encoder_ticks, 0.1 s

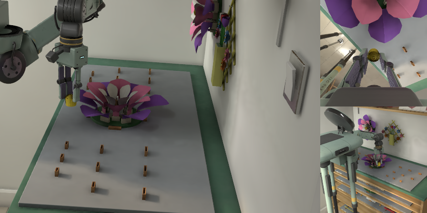R joints -49 113 56 135 -129 -95 -147, 461 -134 140, 0 -1 -100, 79 -61 1, 31. Torso joints 575. Base. Camera 668 -1512 695, 4 92 -39, 100 -1 8
1489,3334,2690,3581,576,973,380,31,575,0,0,2048

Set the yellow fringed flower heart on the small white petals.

1414,3339,2691,3534,577,941,366,25,574,0,0,2048
